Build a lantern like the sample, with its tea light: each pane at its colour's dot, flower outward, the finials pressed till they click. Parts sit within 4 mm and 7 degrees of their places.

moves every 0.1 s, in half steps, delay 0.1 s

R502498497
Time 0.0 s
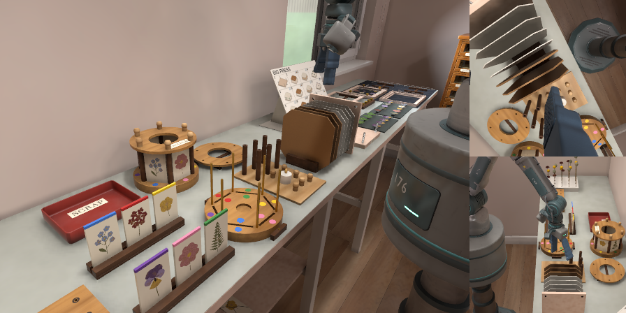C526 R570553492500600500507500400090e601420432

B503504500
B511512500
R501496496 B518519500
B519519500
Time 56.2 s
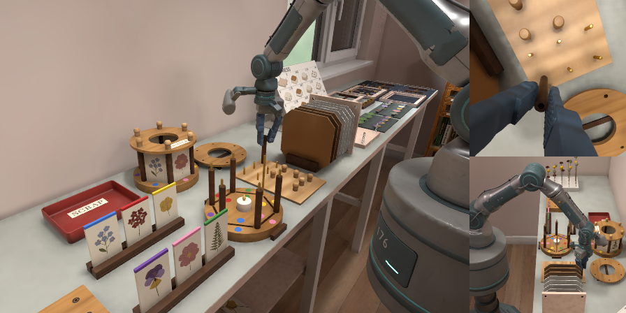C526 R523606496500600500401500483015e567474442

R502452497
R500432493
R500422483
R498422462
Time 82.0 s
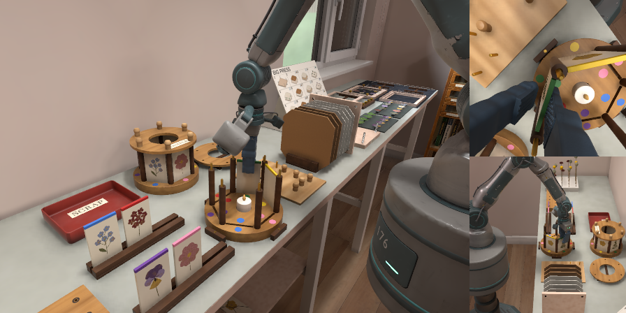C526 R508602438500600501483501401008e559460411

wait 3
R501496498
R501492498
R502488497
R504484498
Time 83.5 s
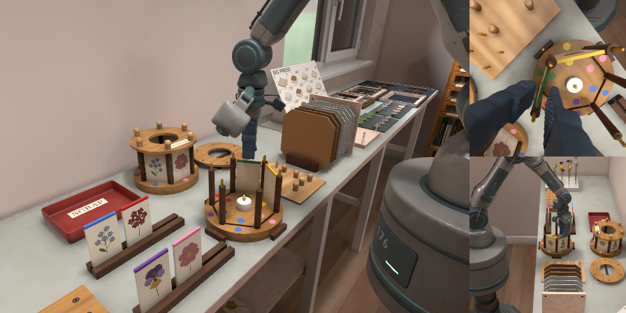C526 R508589435500600501486501401018e565454406

R466466413500464500500
R463476403500460500500
R462484400498460499500
R461490399498460499500
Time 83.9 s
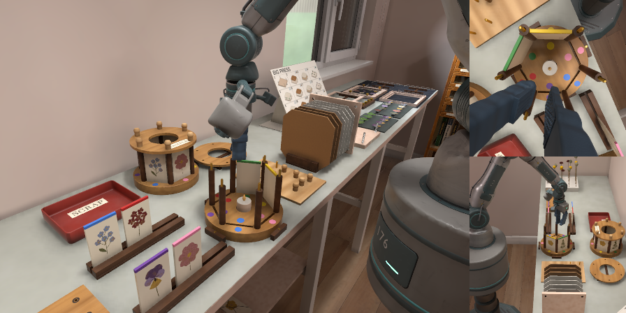C526 R499582413500600502516502401018e566451394

R461496399497458500500
R461500399497458500500
R461504399497460500500
R461508399497460500500
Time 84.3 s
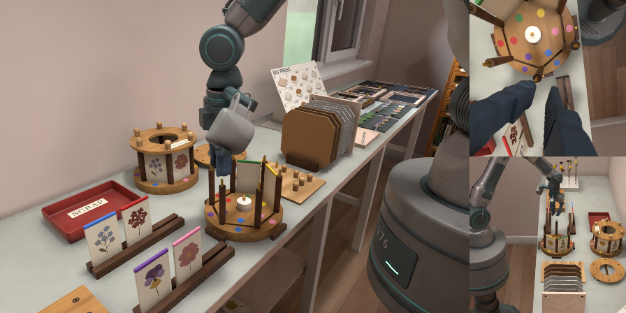C526 R492582394500600501542501409018e563452387

R460514401497458500500
R461518402498460499500
R462526408500462500500
R467532418499466502500
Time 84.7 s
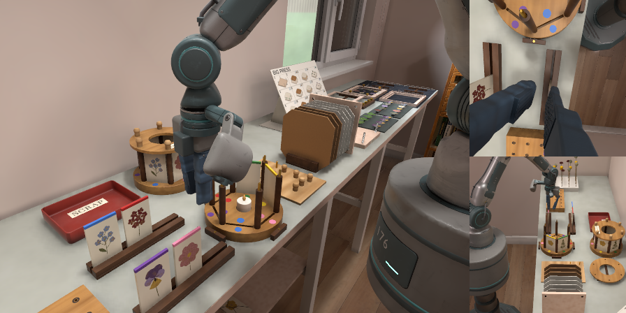C526 R483586373500600501567500425018e555457378

R479534443497476500500
R491530471497488500500
R497518490
hold
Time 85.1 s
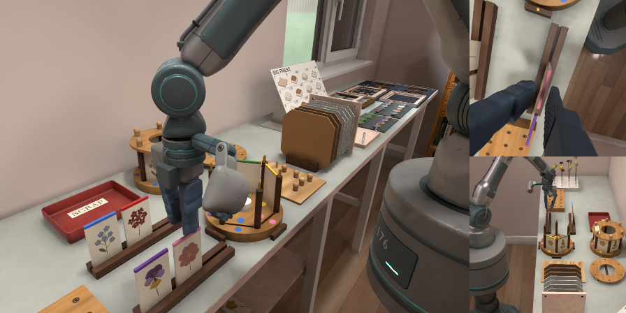C526 R479593362500600500577500437018e548463371

R502498501499500502500
hold
R503500502
R502510504
